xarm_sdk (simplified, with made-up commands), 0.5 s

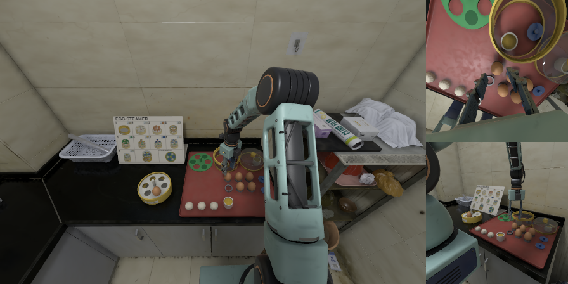R 545 36 105, -1 0 -100, 69 -72 0, 53. Base. Camera 4 133 763, 75 -2 -66, -2 -100 0
arm.set_servo_cartesian([544.7, 36.1, 104.8, -179.8, 0.2, 43.9])
arm.set_gripper_position(326)
base.move(0.0, 0.0, 0.0)

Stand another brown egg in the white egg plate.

arm.set_servo_cartesian([544.3, 35.3, 59.6, -179.8, 0.2, 43.9])
base.move(-0.1, -0.2, 0.0)
